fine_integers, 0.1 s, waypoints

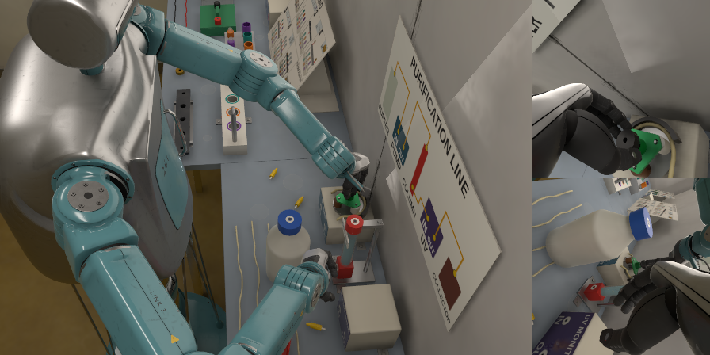R 428 -202 179, 47 -4 -88, 8 100 0, 35, tips 15 22 124, 21 72 125, 4 71 125. L 528 67 149, 0 0 -100, -64 -77 0, 25, tips 16 -26 124, 22 -66 126, 4 -66 125. Base. Camera 252 -710 1146, 6 64 -77, 100 -8 1
42770,-20240,17878,1111,26499,-301,3496,1520,2173,12414,2105,7197,12510,417,7141,12531,52840,6734,14851,29545,-10604,-51,2544,1583,-2569,12444,2217,-6634,12586,403,-6593,12549,0,0,0

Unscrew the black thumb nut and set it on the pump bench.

42758,-20184,17927,1109,26499,-314,3498,1526,2102,12432,2102,7113,12536,419,7160,12537,52782,6727,14930,21816,-22514,-47,3451,1486,-2094,12391,2213,-7038,12574,405,-7002,12536,5,2,-1
